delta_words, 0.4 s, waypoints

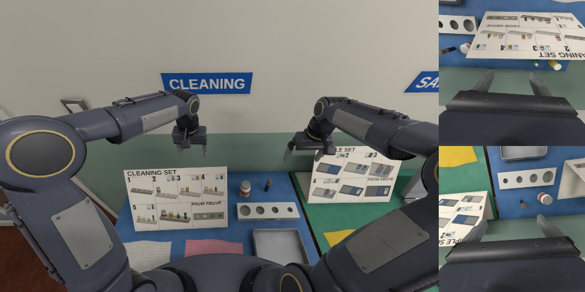R 313 477 403, -1 100 4, -100 -1 -3, 110. L -100 468 423, 0 100 5, -100 0 3, 78. Base. Camera 805, 0 71 70, 100 0 0

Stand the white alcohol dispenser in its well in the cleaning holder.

R right 98 down 5 away 28 tipaway 2 L right 99 down 22 away 3 tipaway 2 cw 2 B500500500
